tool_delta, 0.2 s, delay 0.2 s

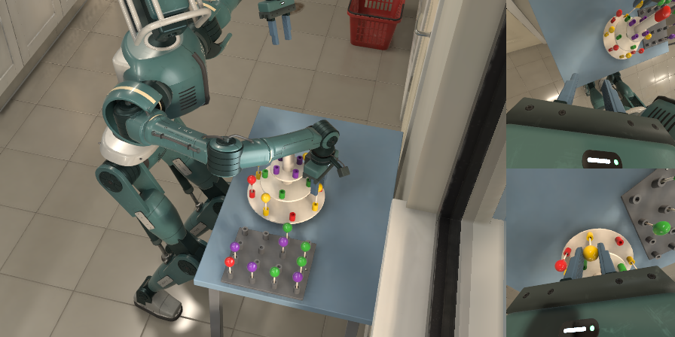R 212 1452 1321, 0 100 0, -60 0 -80, 26. L 109 1223 1723, 18 91 -38, -72 -15 -68, 44. Base. Camera 1577, 1 72 69, 100 -2 0

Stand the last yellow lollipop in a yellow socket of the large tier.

R496495511494505499475
